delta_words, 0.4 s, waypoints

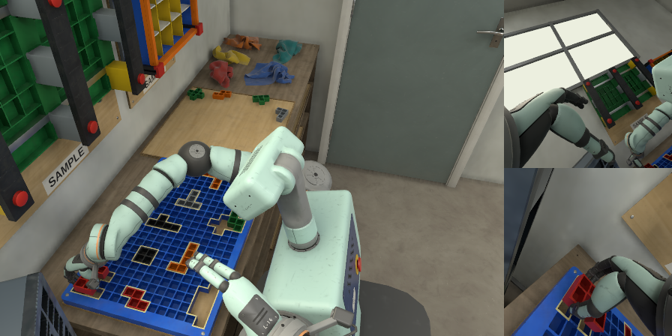R -404 872 570, 0 100 -1, -96 0 27, 45, tips 13 9 105, 17 66 105, 3 67 105. L -38 479 314, -51 58 64, 59 77 -24, 81, tips 13 10 103, 18 -89 104, 3 -90 105. Base. Camera 954, 1 65 76, 100 -2 0

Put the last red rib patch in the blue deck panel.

R left 1 down 1 near 2 tipaway 0 close 14t501518498i500489499m500493499 L left 2 down 1 near 3 tipaway 0 B500500500
